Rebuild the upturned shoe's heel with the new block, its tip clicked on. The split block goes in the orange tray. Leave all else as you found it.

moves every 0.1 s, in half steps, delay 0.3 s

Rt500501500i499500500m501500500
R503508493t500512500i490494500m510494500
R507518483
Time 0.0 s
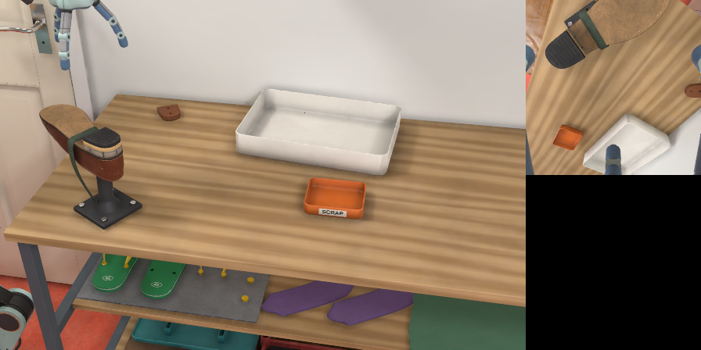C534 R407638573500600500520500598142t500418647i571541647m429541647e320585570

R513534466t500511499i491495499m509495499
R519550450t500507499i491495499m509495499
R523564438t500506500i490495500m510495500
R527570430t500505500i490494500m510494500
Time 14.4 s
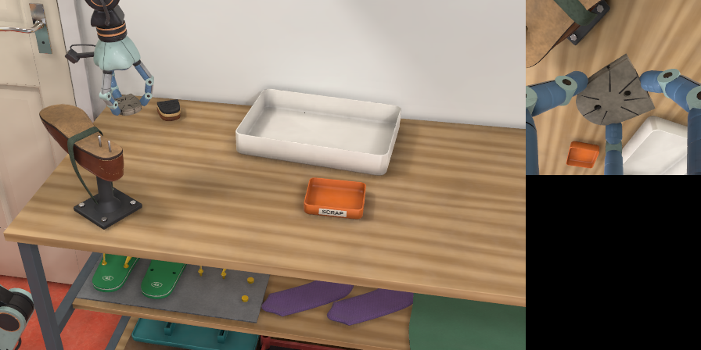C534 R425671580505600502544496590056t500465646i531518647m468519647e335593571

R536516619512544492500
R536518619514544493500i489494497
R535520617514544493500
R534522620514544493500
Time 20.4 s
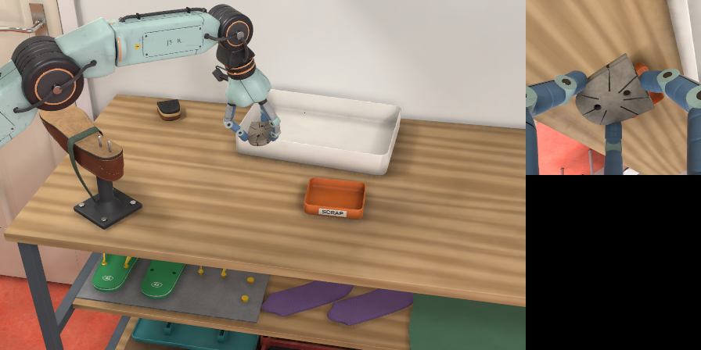C534 R500683564522597512594475522056t500465647i531517647m468519647e406624514

B547498500
B538498500
B529499500
B518499500
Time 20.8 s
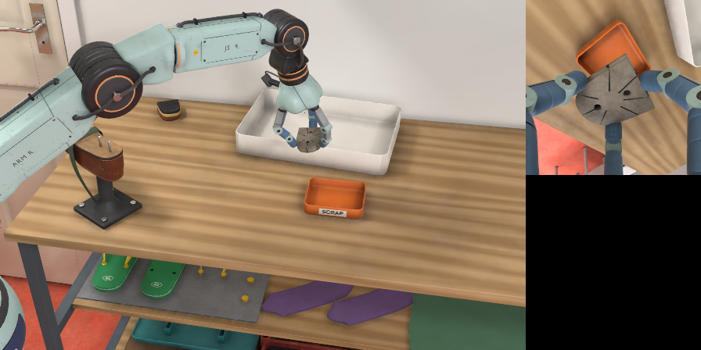C534 R525683558522597513594475522056t500465647i531517647m468519647e432624508

B508499500
hold
hold
hold
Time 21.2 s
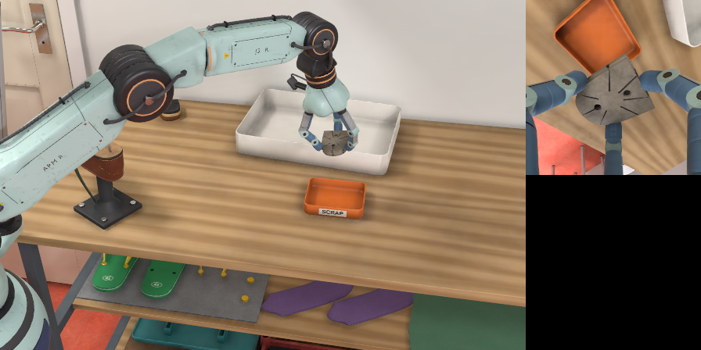C534 R536683555522597513594475522056t500465647i531517647m468519647e445624504

Ri490495497m511491496
hold
hold
R501520502
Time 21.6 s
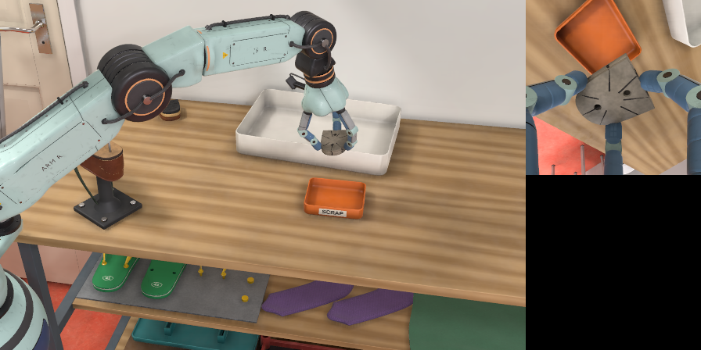C534 R535683555522597512594475522056t500465647i531517647m468519647e445624504

R505546504498500501500
R511578505496500505500
R515600507496500508500
R513616508496500508500
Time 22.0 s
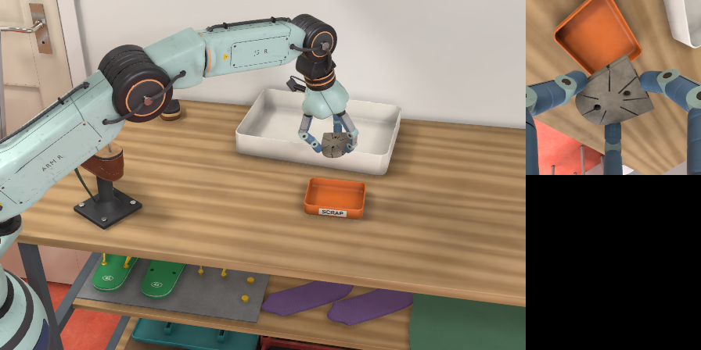C534 R535686555522597512594475522056t500465647i530518646m467518646e445625504

R510614508496500508500
R505594504
R503570501
R500540500
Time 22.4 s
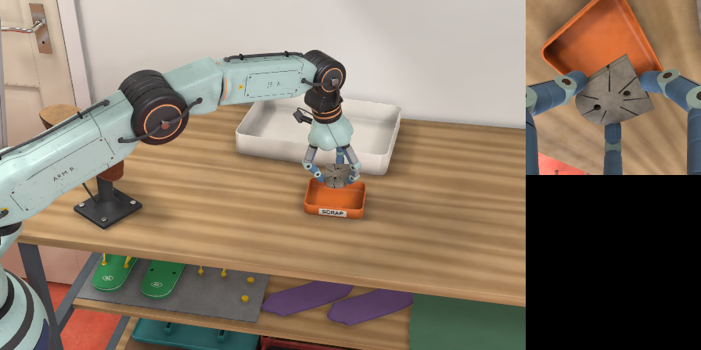C534 R537708557517598509596482523056t500465647i530518646m467518646e450638508

R500524500
R500510500
hold
hold
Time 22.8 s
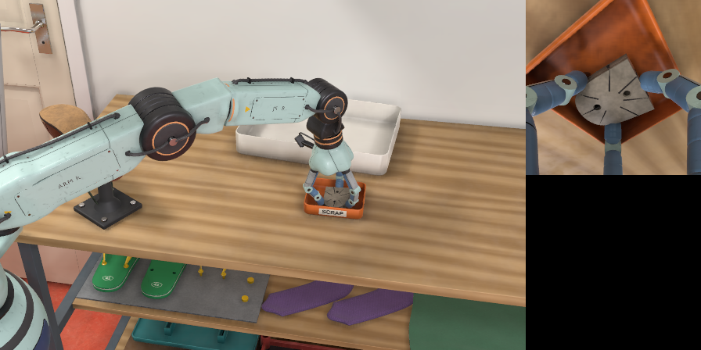C534 R538721557515598508596483523056t500465647i530518646m467518646e453647509

R501500502t500507499i493495498m509494498
R500498500t500502499i498498499m503498499
R500496500t500499500i501501500m499501500
R502490499t500497500i503502500m497501500
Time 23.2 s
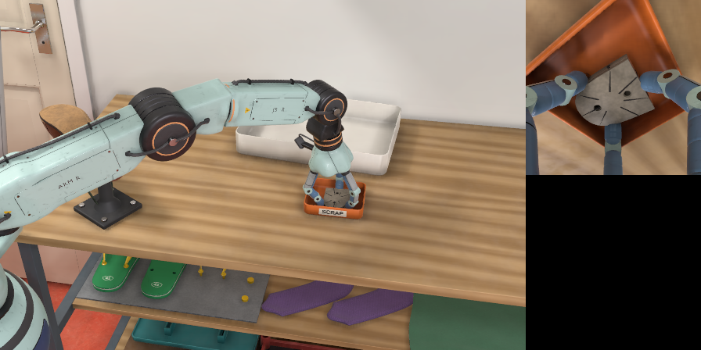C534 R538722557515598508596483523056t500465647i530518646m467518646e453647509

R502474499t500495500i504503500m496502500
R498454501500498500500t500488500i510506500m490506500
R489430502497488499500t500490500i508504500m494504500
R481406501496474498500t500494500i506503500
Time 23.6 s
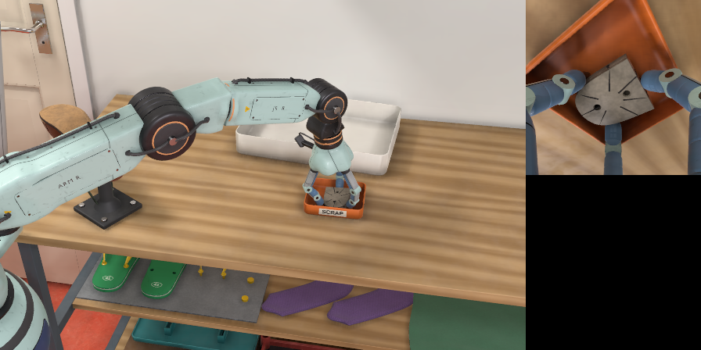C534 R538720557516598508596483523061t500462647i532519647m465520646e453647509

R468390500494456495500
R460382501492440491500
R460390501492440491500
R467406501493450493500
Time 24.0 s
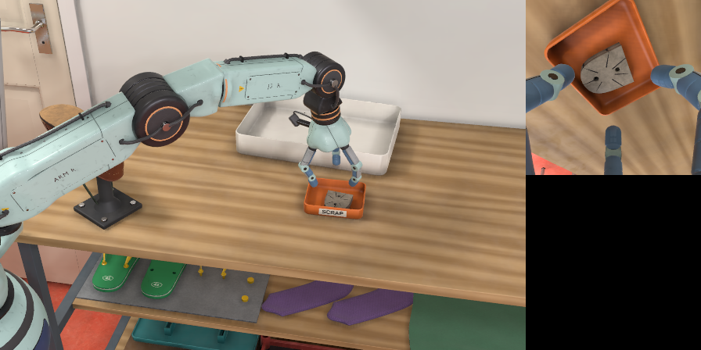C534 R535704557516598509591482536078t500452647i540523647m459524646e451639509

R477432501495470496500
R484456501497488499500
R493478500
hold
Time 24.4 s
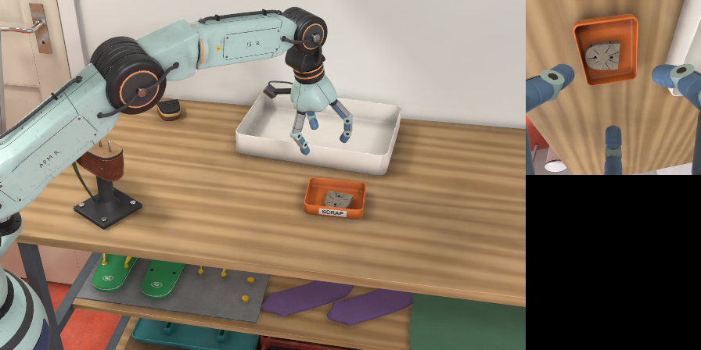C534 R528681558519598510568479570079t500452647i541524647m459524646e443621505

hold
hold
hold
B499500500
B494500500
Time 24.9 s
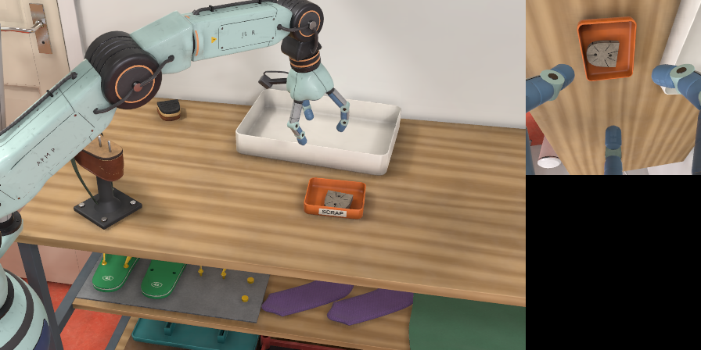C534 R526677558518598510567480572079t500452647i541524647m459524646e441619505

B485500500
B475501500
B464501500
B456501500
B447501500
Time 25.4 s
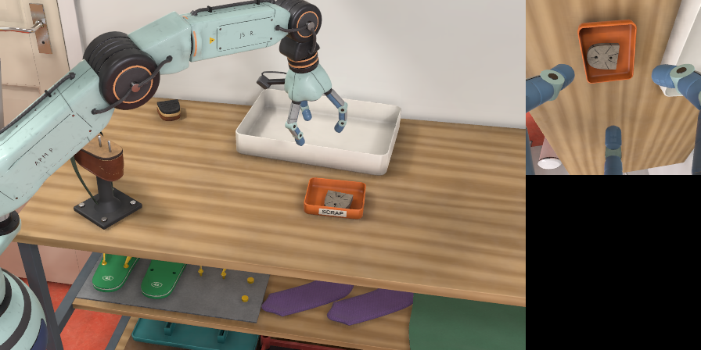C534 R524677558518598510567480572079t500452647i541524647m459524646e438619505

B441502500
B436502499
B434502499
B432501500
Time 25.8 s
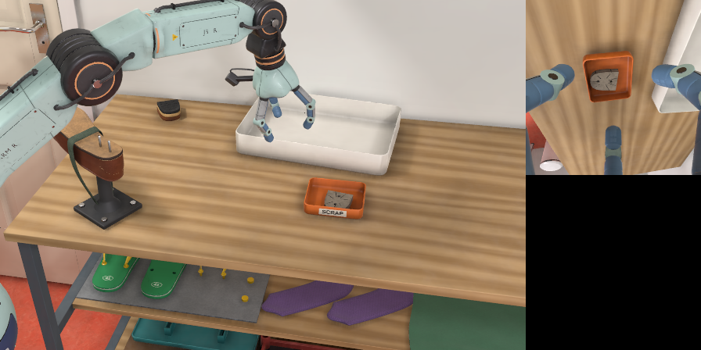C534 R506677562518598510567480572079t500452647i541524647m459524646e421619509

B433501500
B434501500
B439502500
B445502500
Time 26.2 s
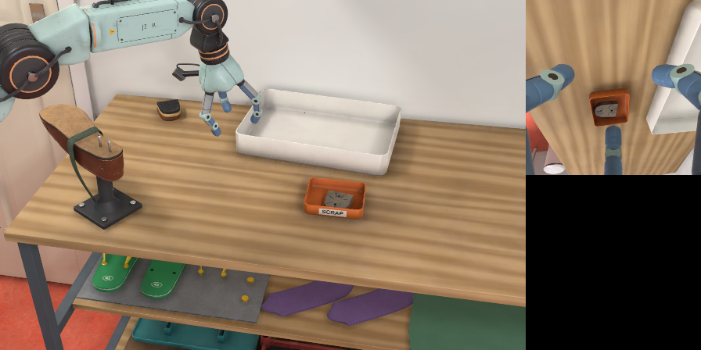C534 R478677569518598510567480572079t500452647i541524647m459524646e393619516

B451501500
B459501500
B468501500
B478500500
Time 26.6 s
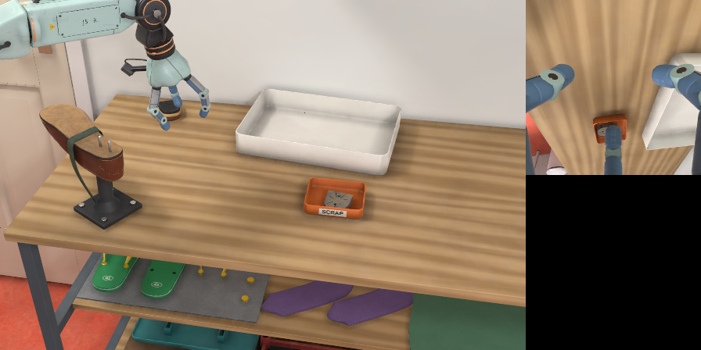C534 R451677575518598510567480572079t500452647i541524647m459524646e366619522

B488500500
B496502500
B500508500
B499516500
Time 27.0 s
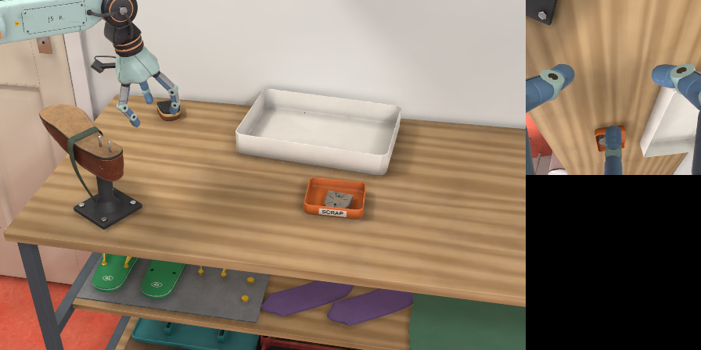C534 R437677578518598510567480572079t500452647i541524647m459524646e352619525

B497523500
B496528500
B496531500
B496531500
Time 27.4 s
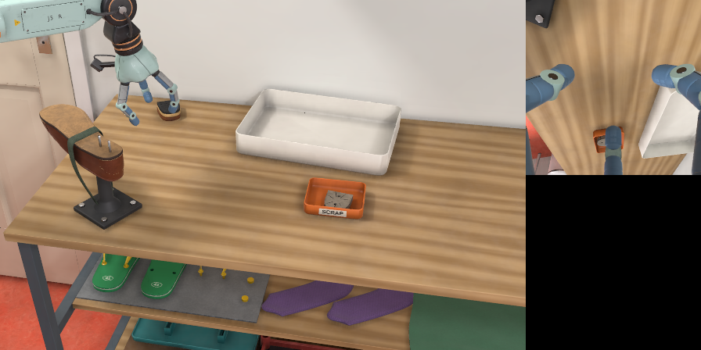C534 R437677580518598510567480572079t500452647i541524647m459524646e352619528

B496528500
B497522500
B498515500
B499507500
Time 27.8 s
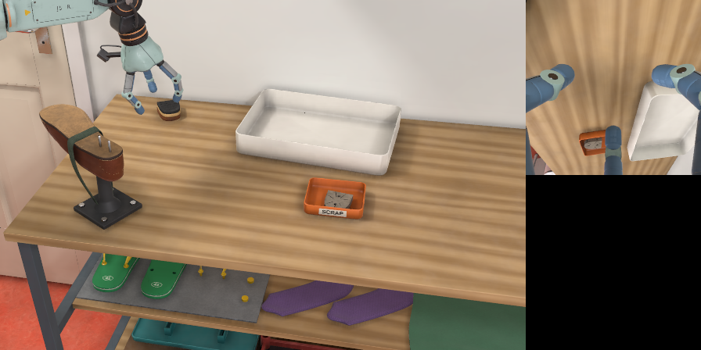C534 R438677594518598510567480572079t500452647i541524647m459524646e353619541

hold
B500500500
B500501500
B500503500
